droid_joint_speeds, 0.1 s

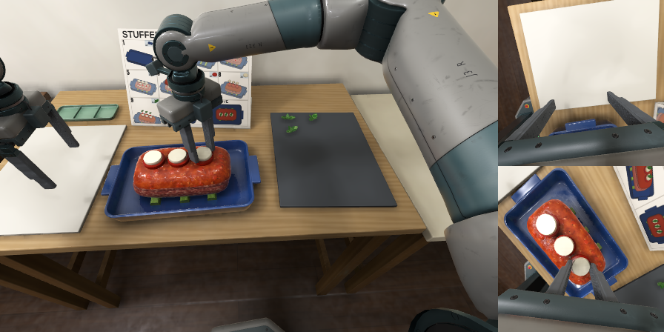R joints 102 11 -99 97 -80 82 44, 556 44 122, 0 0 -100, 65 -76 0, 44. L joints 104 59 -107 100 -84 84 -55, 595 402 97, 0 0 -100, 100 -8 0, 128. Torso joints 688. Base. Head -9 49. Camera 133 -9 550, 64 -10 -76, -15 -99 0

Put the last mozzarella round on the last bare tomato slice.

[0.00, -0.02, 0.00, -0.01, 0.01, 0.01, 0.00, 0.57, 0.00, 0.00, 0.00, 0.00, 0.00, 0.00, 0.00, 0.00, 0.000, 0.000, 0.000, 0.00, 0.00, 0.00]
